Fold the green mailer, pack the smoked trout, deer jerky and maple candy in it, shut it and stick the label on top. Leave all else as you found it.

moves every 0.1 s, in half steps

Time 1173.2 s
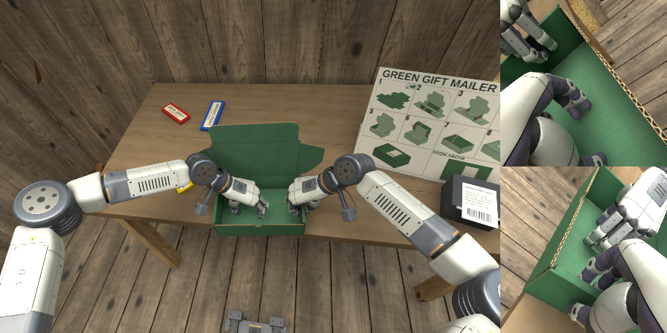C553 R513673342498600503400498508004t516534624i523552622m501553622r490544556l478542550e579624272 L475680346500600499401501512050t517485624i525418625m506421625r490459565l479461558e381611316

R447508573 L444530571
R450510572 L448530571e493530500
R453510567 L451530566e497526501
R461510556 L459530554e500522500
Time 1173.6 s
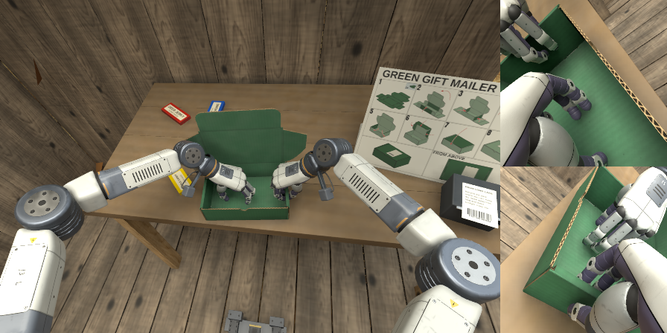C553 R503673355497600503400497509004t516534624i523552622m501553622r490544556l478542550e568625284 L465680359501600499401501512050t517485624i525418625m506422625r490459565l478461559e380615316

R470510545 L466532543e502520501
R481510531 L478532528
hold
R495510511
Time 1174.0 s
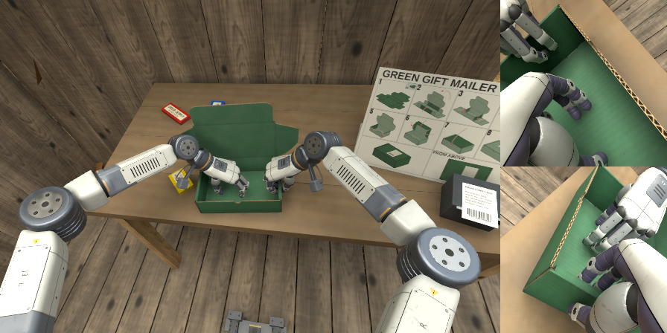C553 R500673359497600503400497509004t516534624i523552622m501553622r490544556l478542551e563625289 L462680364500600499401501512050t518485624i525418625m506421625r490459565l478461559e380617316

hold
Rt506542477
B503500498
B512499491
B527498481
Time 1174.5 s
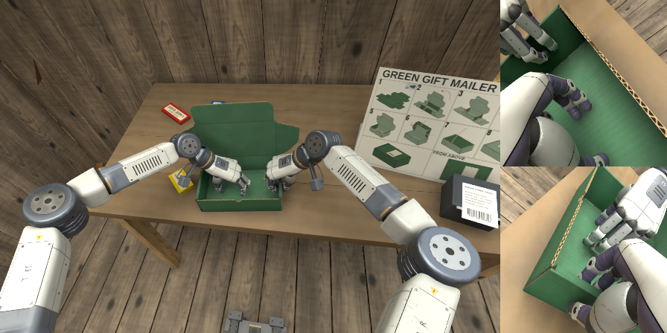C553 R500673360497600504400497509004t516535623i523553623m501554622r490544556l478542551e564626290 L463680365500600500401501513051t519487624i525419625m506422625r490459565l478461559e382617319

Ri497487493m504487492 B542498471
B552498465
B555498463
B551500465
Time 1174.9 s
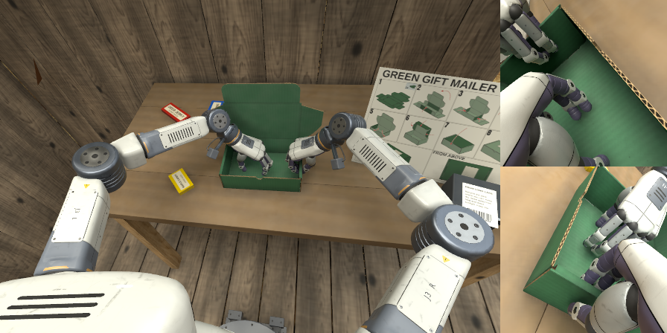C553 R520673378497600504402497520004t516535623i519553623m501554622r490545556l478542551e574625299 L484680387500600499403500524052t518488624i524420625m506422625r490459565l478461559e396617346

B543502470
B529502479
B513501490
hold
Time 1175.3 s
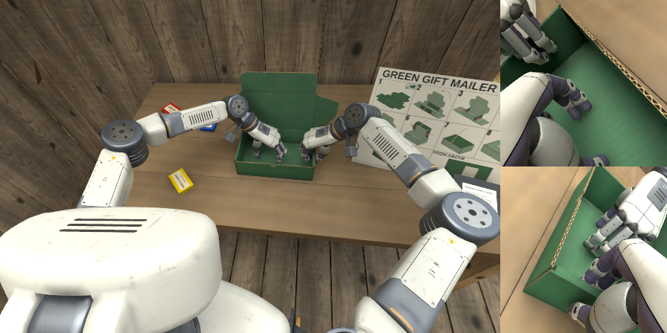C553 R529673386498600504403497525004t516535623i519553623m501554622r490545557l478542551e580625305 L493680397500600499404500529052t517488624i524420625m506422625r490459565l478461559e406616363

L497530501500500500500
hold
hold
hold
R502504504500500500500 L502504504500500500500
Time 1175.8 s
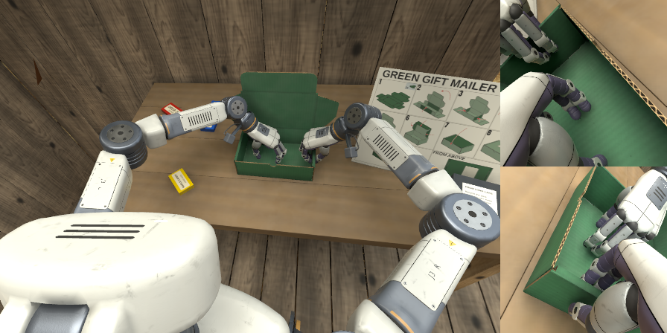C553 R529673386498600504403497525004t515535623i519553623m501554622r490545556l478542551e580625305 L493680397501600500404501528052t516487624i524419625m506421625r490459565l478461559e405617363

hold
Rt507540478i501486493m504486491
Rt506538479i501484492r500499500
hold
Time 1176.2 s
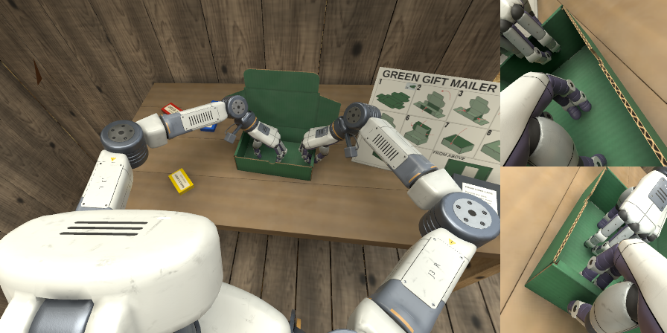C553 R529673386498600505403497524003t518536623i524554623m503554622r490544556l478542550e580625305 L494680397501600500404501528051t515486624i524419626m506421625r490459565l478461559e405617363

Rt501521492i497491496m501492496 L499484502t500502500i500498500m500497500
Rt497500500i494499500m499500500r500501500 L499448502t499510501i500490501m500489501r500500501
Rt497499499i494503500m499502500 L499414502t500520500i500481500m500480500l500500501e497450498
Rt498497499i497504500m499504500 L500402500t500520499i500482499m500481499
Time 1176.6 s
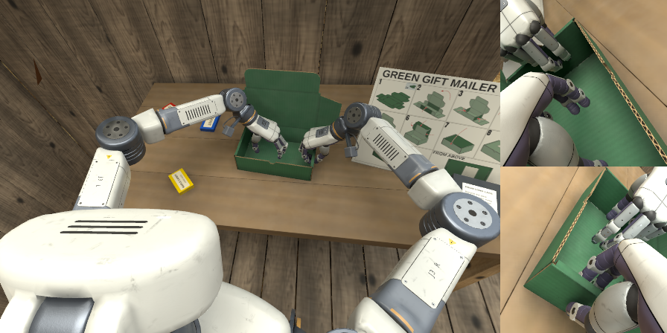C553 R529673386498600505403497525006t518534624i523555624m503555622r490544556l478542550e580625305 L493673397501600500404501528065t515493625i524412626m506413626r490459565l478461559e404611362

R502484501t499489500i499512501m498512502r500498502l500499501 L493406500m500488499
R502450501t498475500i501527501m500528502r500499504l501498505 L479412503503498499500
R500422500t499468501i502535502m501531503r500498505l501499504 L452432505508496498500e445460489
R500412496t499472501i502532501m503534501r500498507l501498504 L416462506514494497500e409470483
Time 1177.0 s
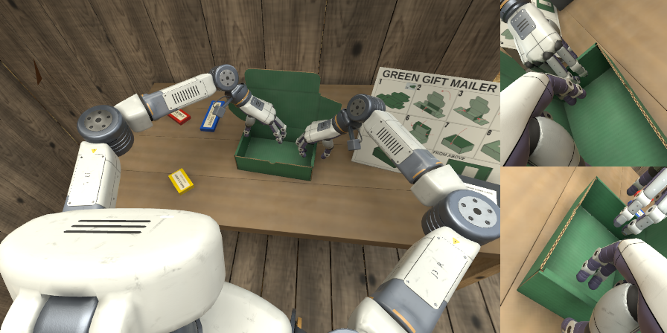C553 R530665386498600504403496525057t516510624i522583626m502582625r490543560l478540554e580622305 L489653398501600503404500527096t515509624i524398625m506397625r490459566l478461559e399602361

R511422479502506504500t500480499i501517500m503521500r500497504l500499504 L393490509517492496500e388482475
R529436454504514509500i501508499m503511499r500498503l500500504 L385502511518492495500e381496468
R547454433505518515500t500496499r500500502 L388502513518492495500e387504462
R555468419507520516500r500500502 L392502518519492496500e399506458
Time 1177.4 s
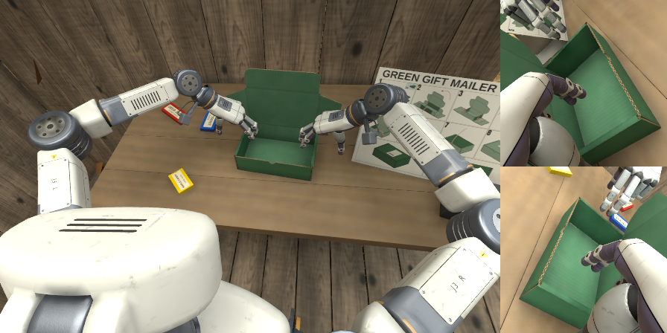C553 R534650378493599507406490532096t515491624i523602625m506603625r490540565l478539559e588617294 L466651401504599516402501521096t515509624i524398625m506397625r490459566l478461559e375600354

R559478414508522517500i500501500 L392504529519492496500
R557478413507524519500 L396506541519492496500
R557480413507524519500 L402506554519492496500
R556480415505522518500 L409506563519492496500e456516472
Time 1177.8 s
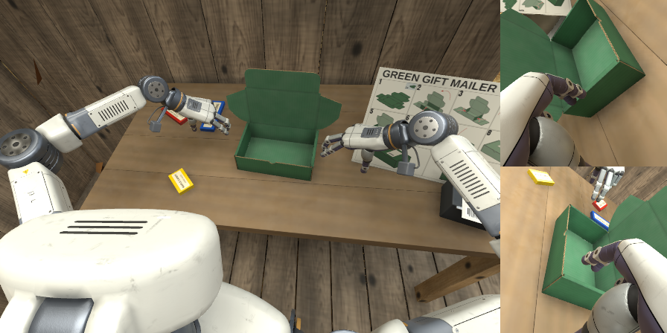C553 R545646363483598514413478545096t515490624i524603625m506603625r490540566l478540559e599619268 L447652407506596528401502516096t515509624i524398625m506397625r490459566l478461559e359604346

R559480414505522518500 L420510575519490496500
R559478414508522517500 L434516586522490495500
R557480413508524517500 L459526595522490495500
R556480415505524518500 L485532599522490495500
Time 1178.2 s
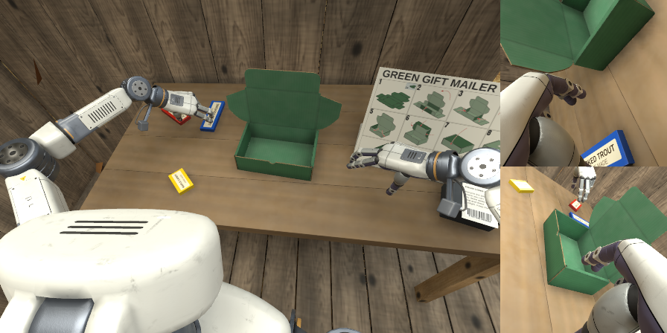C553 R556641345475594524425465557096t515490624i524603625m506603625r490540566l478540559e601618239 L431654424508590543401504510096t515509624i524398625m506397625r490459566l478461559e356609345

R544486433505518515500 L511538599522490495500e549528538
R524494465 L529542601522492495500e563530542
L540542598522492495500
L544544599521492497500
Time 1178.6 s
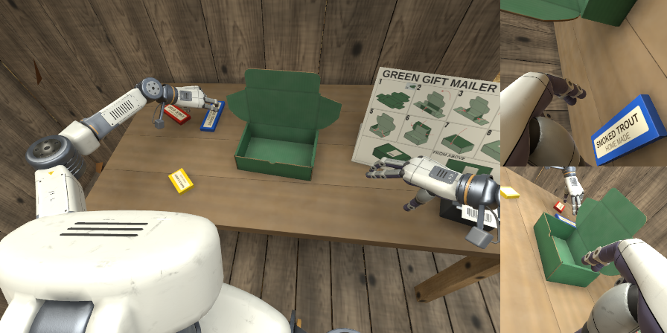C553 R563638333470591530435458563096t515490624i524603625m506603625r490540566l478540559e598616226 L433661445508583556400506505096t515509624i524398625m506397625r490459566l478461559e368616353

L537536577517492496500
L522518537
hold
R498498499
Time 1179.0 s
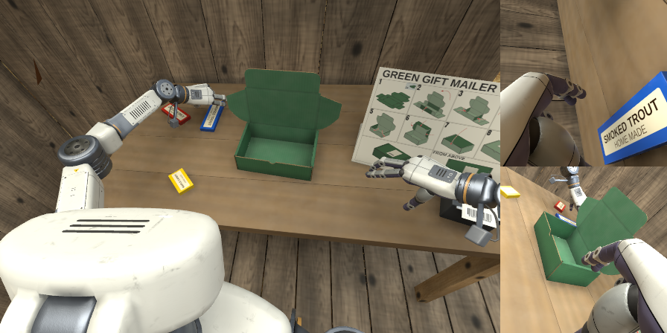C553 R563639334470591529434458563096t515490624i524603625m506603625r490540566l478540559e598616227 L439667458507577563400508501096t515509624i524398625m506397625r490459566l478461559e378622357

hold
hold
hold
L501498498
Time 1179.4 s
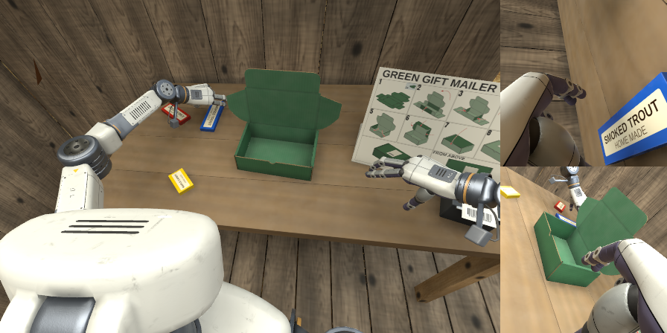C553 R563639334470591529434458563096t515490624i524603625m506603625r490540566l478540559e598616227 L439667458507577563400508501096t515509624i524398625m506397625r490459566l478461559e377622357

hold
L499498497
hold
L500500500
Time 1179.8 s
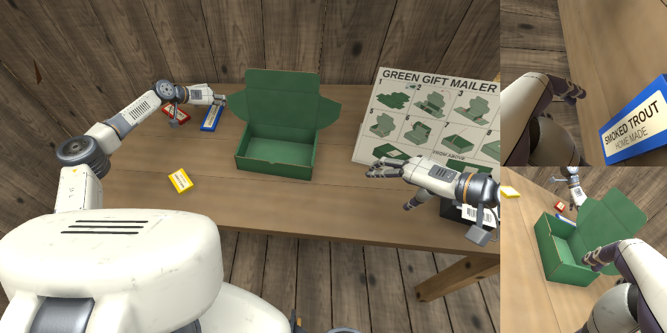C553 R563639334470591529434458563096t515490624i524603625m506603625r490540566l478540559e598616227 L439667458507577564400508501096t515509624i524398625m506397625r490459566l478461559e377621357

hold
L500506500t500493501i500506500m500505500
L494530499502500501500
L489556495t500494500i500505500m500505500e493528496
L490562496502502501500t500496500i500505500m500505500e498528496
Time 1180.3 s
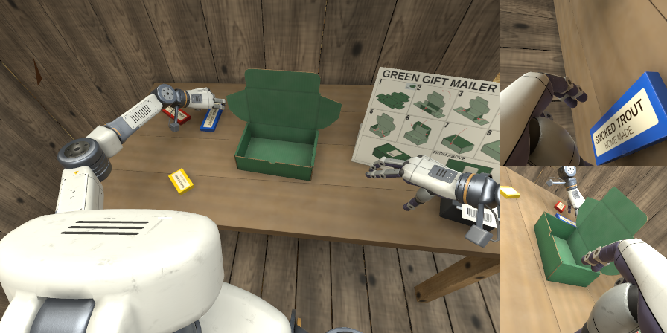C553 R563639334470591529434458563096t515490624i524603625m506603625r490540566l478540559e598616227 L438673457506577564400508501084t515502625i524404625m506402625r490459566l478461559e376624357

L497548501t500496500i500505500m500505500
L502532501t500495500i500505500m500505500
L501520498t500495500i500505500m500505500
Lt500496500i500505500m500505500
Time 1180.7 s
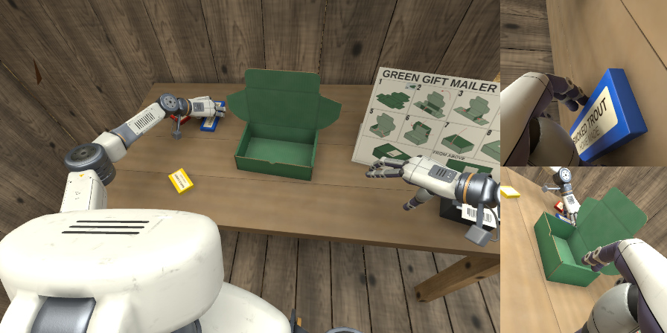C553 R563639334470591529434458563096t515490624i524603625m506603625r490540566l478540559e598617227 L438680457507576564400507502072t515497624i524410625m506409625r490459566l478461559e377628357

L500502500t500496500i500505500m500505500
Lt500496500i500505500m500505500
Lt500496500i500505500m500505500
Lt500496500i500505500m500505500
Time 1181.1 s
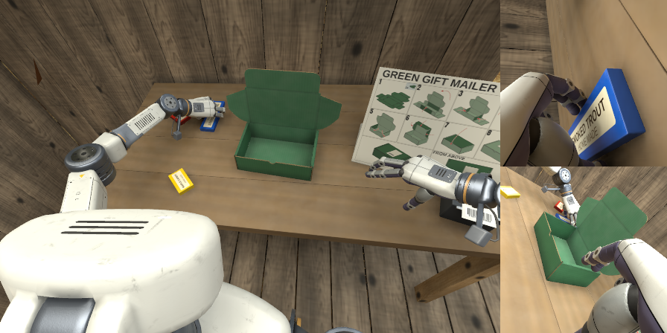C553 R563639334470591529434458563096t515490624i524603625m506603625r490540566l478540559e598617227 L438680457507576564400507502062t515492624i524417625m506415625r490459566l478461559e377629357

Lt500496500i500505500m500505500
Lt500496500i500505500m500505500
Lt500501500i500505500m501500500
Lt500496500i500501500m500501500
Lt500490499i500503499m500503499r500500498l501500498
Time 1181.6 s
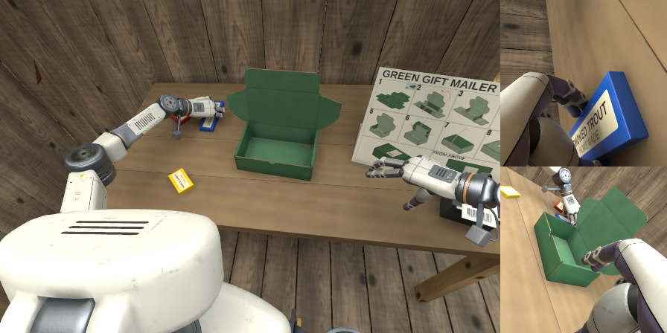C553 R563639334470591529434458563096t515490624i524603625m506603625r490540566l478540559e598617227 L438680457507576564400508502057t515491624i524421625m507418625r490459566l478461559e377629357

Lt501485499i499505500m500506499r500500497
L500502500m500506499l501499497
Lt501486499i499508499m500508499r500500497
Lr500500497l500500498
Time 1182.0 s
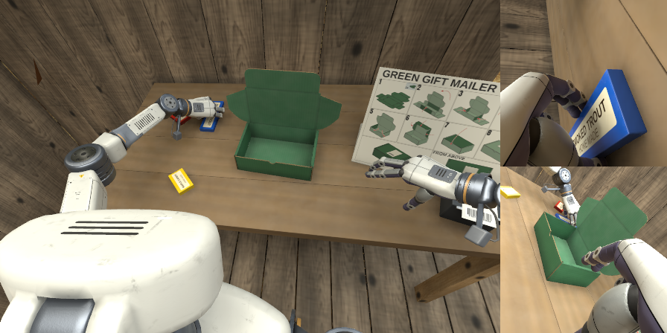C553 R563639334470591529434458563096t515490624i524603625m506603625r490540566l478540559e598617227 L438680457507576564400508502053t515488624i523421625m506420625r490459562l479460556e377629357

Lr500500497l500500498
L499502497497500501500r500500497l500500498
L497500479485500502500
L492498460472500504500r500499497l500499498
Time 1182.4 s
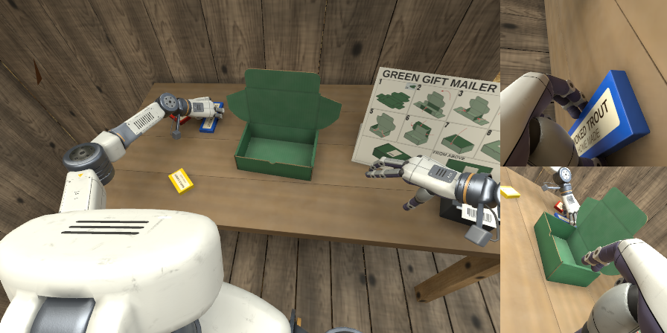C553 R563639334470591529434458563096t515490624i524603625m506603625r490540566l478540559e598617227 L437680454507580559400507502053t515488624i523421625m506420625r490459559l479460554e377628357

L491498447464502505500
L487500445461502506500
L489500446461502506500t500486498r499499499l500499498e501470503
L491502447461502506500
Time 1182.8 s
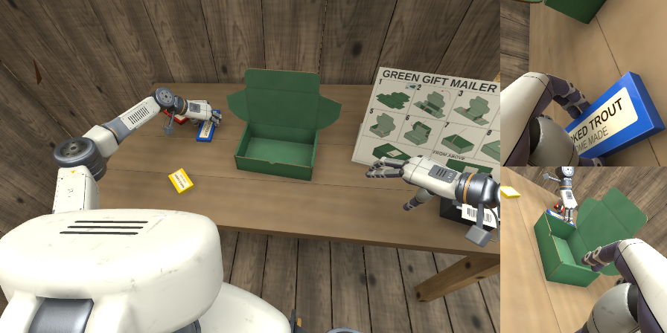C553 R563639334470591529435458563096t515490624i524603625m506603625r490540566l478540559e598616227 L435680442504593536400504501053t515489624i523421625m506420625r490458557l478458551e375622356

L491502447461502506500
L491502447461502506500
L490498449462502504500
L491490450464500505500
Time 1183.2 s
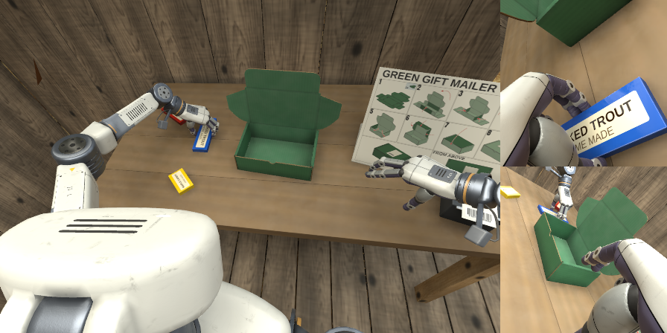C553 R563639334470591529434458563096t515490624i524603625m506603625r490540566l478540559e598616227 L433680432502599513400502502053t515489624i523422625m507420625r490458556l478458551e375619356

L495464466473500505500
L499436483486500503500
L500420493e498460499
L499422497498500499500e499458497
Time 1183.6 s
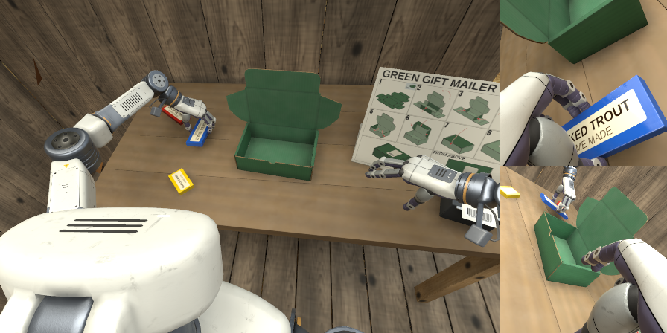C553 R563639334470591529434458563096t515490624i524603625m506603625r490540566l478540559e598616227 L432667426500600500400500501053t515489624i523422625m507419625r490458556l478458551e375614356

L500448500
hold
hold
hold
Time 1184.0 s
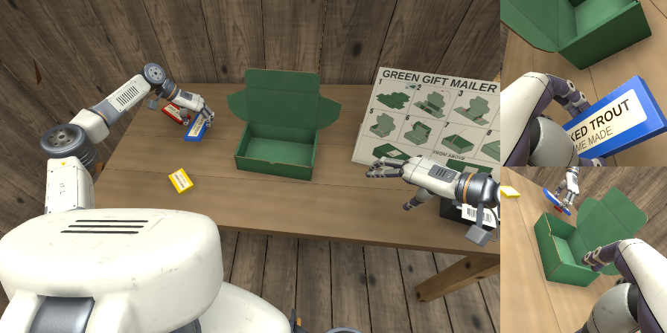C553 R563639334470591529434458563096t515490624i524603625m506603625r490540566l478540559e598616227 L432663426500600500400500501053t515489624i523422625m507419625r490458556l478458551e376611356

hold
L508496491501486498500
L517492485504470498500
L517488480505462496500
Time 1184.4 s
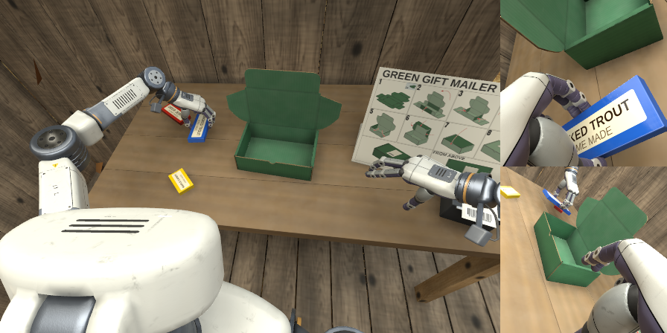C553 R563639334470591529434458563096t515490624i524603625m506603625r490540566l478540559e598616227 L435662424501600502401501488053t515489624i523422625m507419625r490458556l478458551e371609354

L517488480506460494500
L519490481503460495500
L521490482503460495500e470470476
L519490481503462495500e476464478
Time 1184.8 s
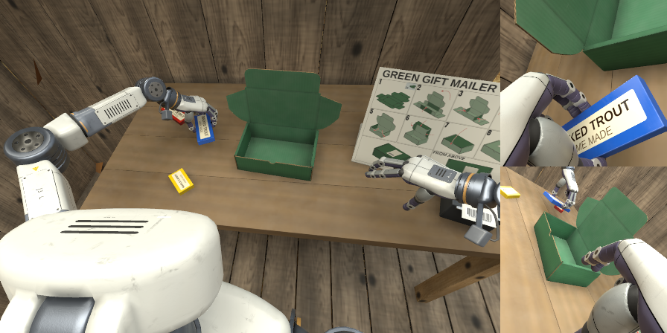C553 R563639334470591529434458563096t515490624i524603625m506603625r490540566l478540559e598616227 L439660421503600505408505460053t515489624i523422625m507419625r490458556l478458551e363605349

L517490480506462494500
L519490481506460494500
L519490481503460495500
L522490481503460495500e502462489
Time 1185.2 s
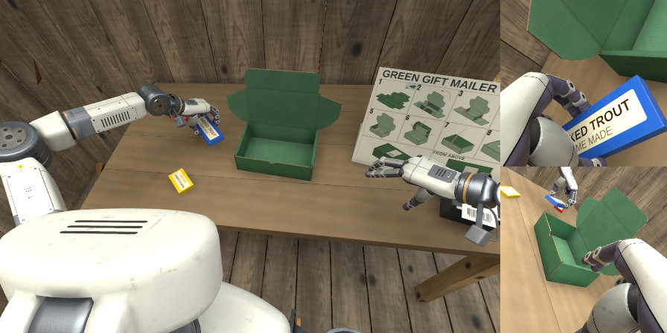C553 R563639334470591529434458563096t515490624i524603625m506603625r490540566l478540559e598616227 L442658417505599510423510437053t515489624i523422625m507419625r490458556l478458551e360597345

L522490481503462495500e499484494
L522490481503460495500e501494498
L521490482503460495500e508492503
L524490480503460495500
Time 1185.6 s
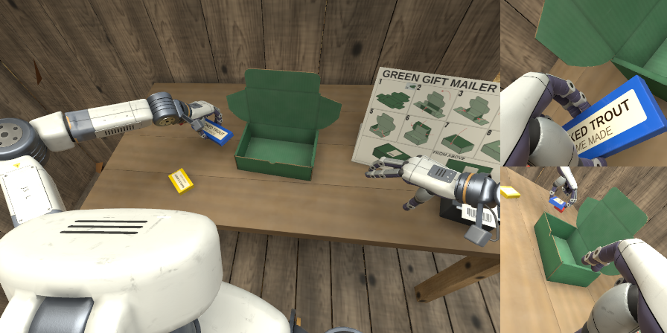C553 R563639334470591529434458563096t515490624i524603625m506603625r490540566l478540559e598616227 L447657413505599514444514419053t515489624i523422625m507419625r490458556l478458551e361594345

L529490480505460496500
L532490480505460496500
L537490478503460495500
L543492477503460495500
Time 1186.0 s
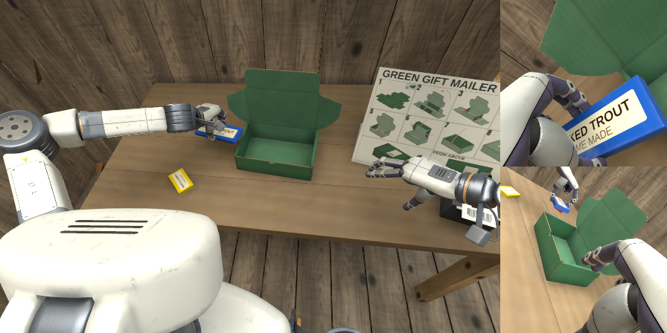C553 R563639334470591529434458563096t515490624i524603625m506603625r490540566l478540559e598616227 L454655409504598518469518407053t515489624i523422625m507419625r490458556l478458551e367592348

L553492476505462496500e570480527
L575494474504468498500e594476531
L597496473502474497500e612482532
L610500475t500486499i501506500r500499499e615490527
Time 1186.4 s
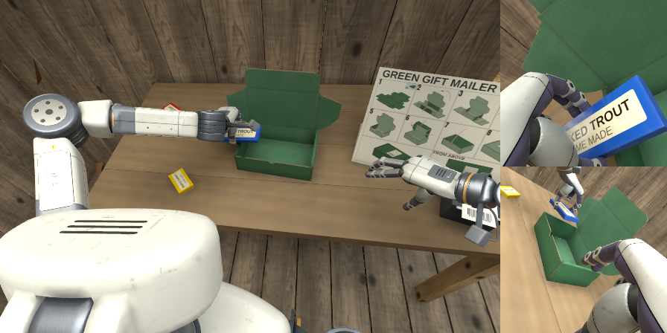C553 R563639334470591529434458563096t515490624i524603625m506603625r490540566l478540559e598616227 L468654404502598521489521403053t515489624i523422625m507419625r490458556l478458551e385588354

L611500477500496500500e610496520
L611502477e607502513
L610506479e606508507
L593526483493500500500e593520506
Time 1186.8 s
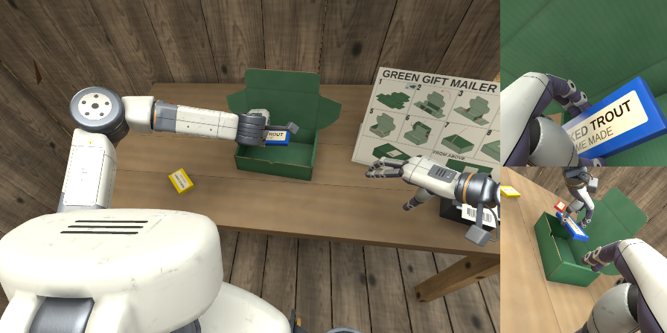C553 R563639334470591529434458563096t515490624i524603625m506603625r490540566l478540559e598616227 L493655399501598520491520402053t514489624i524422625m507419625r490457556l478458551e408588357

L574546492486500500500e573536508
L540568499477500502500e546546510
L513576506476500501500e521548511
L500570507478500501500e505544510
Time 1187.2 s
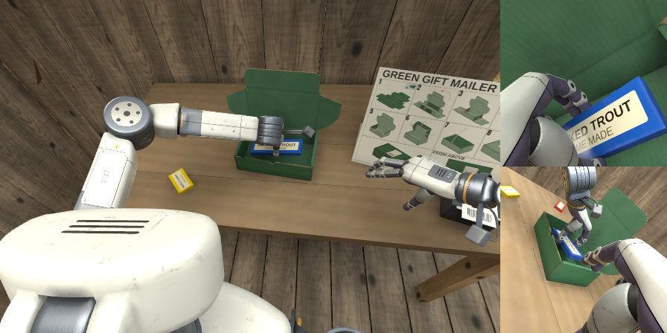C553 R563639334470591529434458563096t515490624i524603625m506603625r490540566l478540559e598616227 L501669399500600505491504400053t514489624i524422626m507419625r490457556l478458551e419597359

L500562504486500500500e509538508
L500550500
L501542498
L500524500
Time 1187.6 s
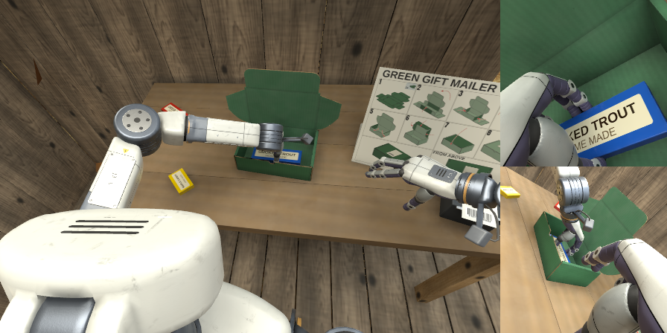C553 R563639334470591529434458563096t515490624i524603625m506603625r490540566l478540559e598616227 L501679399500600500491500400053t514489624i525422626m507419625r490457556l478458551e420603360

hold
L497504501t502486499i499506499m499507499
hold
hold
L500500500500500500500
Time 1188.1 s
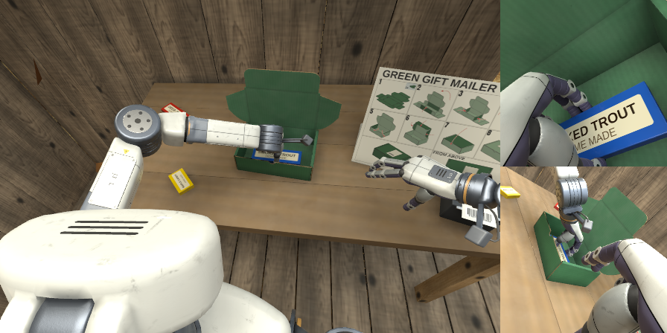C553 R563639334470591529434458563096t515490624i524603625m506603625r490540566l478540559e598616227 L501679399500600501491501400053t514489624i524422625m506420625r490457556l478458551e420604360

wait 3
L500500500500500500500
Lt503485499
hold
hold
Lt502490499i499504499m500504499
L500502500t500497500i500501500m500501500
L497504501498498499500t500501500i500499500m500499500
Lt500503500i500497500m500497500
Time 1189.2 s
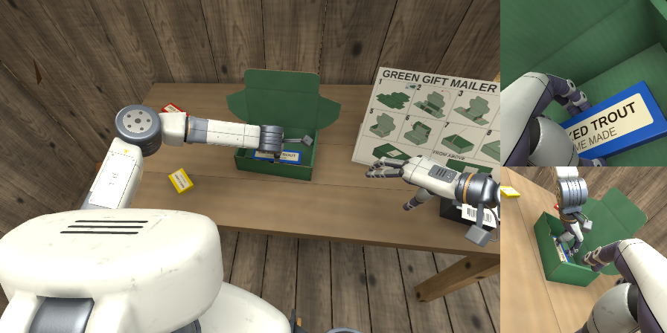C553 R563639334470591529434458563096t515490624i524603625m506603625r490540566l478540559e598616227 L501680399500600501491501400056t515490624i524421625m506419625r490457556l478458551e420604360

Lt500505500i500494500m500495500r500500501
L500500500t500518499i500480500m500482500r500501502l500501501
Lt500515500i500484500r500502506l501502505
Lt500509500i499489500r500501504l500501504
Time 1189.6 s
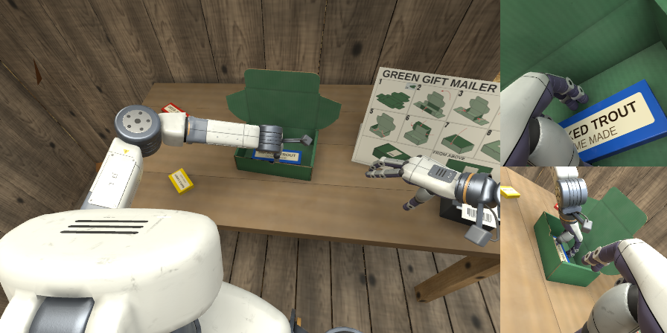C553 R563639334470591529434458563096t515490624i524603625m506603625r490540566l478540559e598616227 L501680399500600500492500400087t515506624i524403626m507403625r490458558l478459552e420604361

Lm500497500l501501506
Lr500502503
Lt500499500r500502504l501501503
Ll500500502
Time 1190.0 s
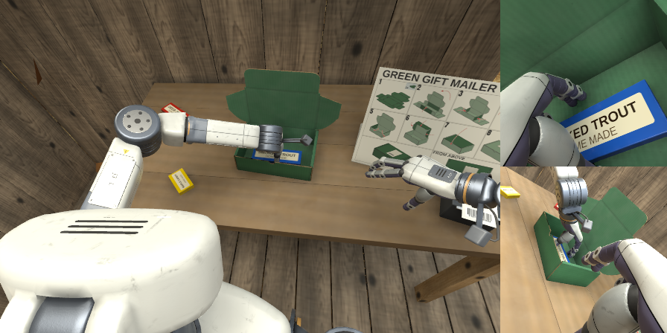C553 R563639334470591529434458563096t515490624i524603625m506603625r490540566l478540559e598616227 L501680399500600500492500400091t515507625i523400626m507400625r490461563l479461558e420604360

L501492498502502501500r500500502l500500501
L498460492508508498500
L497428486517514496500r500499501
L493410484521518497500e463442491
